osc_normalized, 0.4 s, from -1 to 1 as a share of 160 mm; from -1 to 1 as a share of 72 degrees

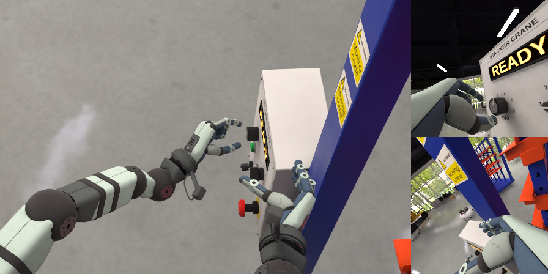R 508 -191 1359, 65 73 -20, 68 -68 -27, 81, tips 13 -10 103, 18 89 104, 3 90 105, -11 90 102. L 735 -67 1062, 62 -71 -33, -64 -22 -73, 21, tips 14 -17 105, 13 -63 105, 5 -38 53, -8 -36 47. Camera 48 -245 2193, 49 18 -85, 37 -93 2

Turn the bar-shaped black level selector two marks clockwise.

[0.000, -0.001, 0.000, 0.000, 0.000, 0.000, -1.00, 0.000, 0.000, 0.000, 0.000, 0.000, 0.000, 0.000, 0.000, 0.000, 0.000, 0.000, 0.000, -0.184, 0.040, -0.005, -0.303, 0.337, -0.088, 0.31, -0.003, 0.011, -0.001, -0.007, -0.001, 0.000, 0.000, 0.003, 0.043, 0.000, 0.010, 0.038]
